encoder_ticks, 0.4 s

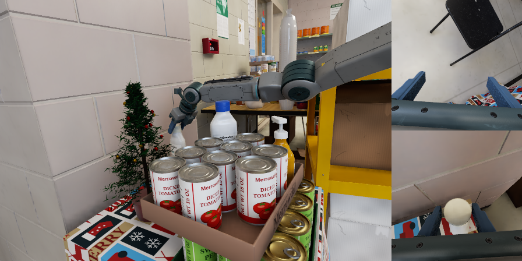R joints 39 59 30 27 -50 -157, 505 -996 201, 27 -60 -76, -91 -41 0, 53. L joints 35 3 85 13 -87 -160, 756 228 202, 54 -17 -82, 21 -92 33, 110. Torso joints 690. Camera 735 -82 430, -32 -91 -25, -93 35 -8
2494,2724,2389,2354,1480,266,53,2444,2084,3020,2198,1058,230,110,690

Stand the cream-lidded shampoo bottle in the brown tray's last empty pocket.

2496,2723,2387,2353,1480,265,43,2444,2084,3020,2198,1058,230,110,690
